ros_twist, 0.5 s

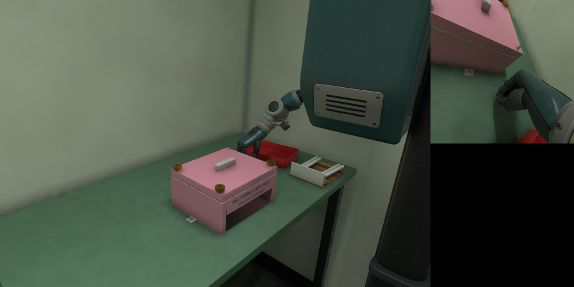R 456 -283 845, 0 0 -100, 55 84 0, 0, tips 15 42 124, 21 52 126, 4 50 125, -12 51 122, -28 53 109. Camera -114 592 1322, 60 -71 -36, -76 -65 3

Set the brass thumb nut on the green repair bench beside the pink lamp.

twist: {linear: {x: -0.001, y: 0.001, z: 0.011}, angular: {x: 0.00, y: 0.00, z: 0.00}}
gripper: {position: 0.000}
thumb: {thumb_x: -0.001, thumb_y: -0.011, thumb_z: 0.002}
index: {index_x: 0.000, index_y: 0.017, index_z: 0.005}
middle: {middle_x: 0.000, middle_y: -0.005, middle_z: -0.003}
ring: {ring_x: 0.000, ring_y: 0.000, ring_z: 0.000}
little: {little_x: 0.000, little_y: 0.000, little_z: 0.000}
